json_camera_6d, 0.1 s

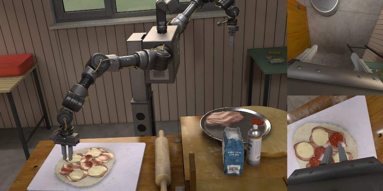R -362 296 1531, 0 97 26, -97 -7 25, 19. L 606 -372 2219, 9 90 43, 20 -44 88, 110. Base. Camera 978, -9 -90 -43
{"right": {"position": [-0.362, 0.296, 1.531], "rotation": [-0.260, 0.249, -0.933, -0.965, -0.071, 0.250], "gripper": 0.019}, "left": {"position": [0.606, -0.372, 2.219], "rotation": [-0.975, -0.007, 0.221, 0.202, -0.437, 0.877], "gripper": 0.110}, "base": [0.000, 0.000, 0.000]}

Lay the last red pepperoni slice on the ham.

{"right": {"position": [-0.290, 0.263, 1.510], "rotation": [-0.245, 0.404, -0.881, -0.967, -0.043, 0.249], "gripper": 0.019}, "left": {"position": [0.607, -0.372, 2.219], "rotation": [-0.975, -0.008, 0.220, 0.202, -0.437, 0.877], "gripper": 0.110}, "base": [0.000, 0.000, 0.000]}
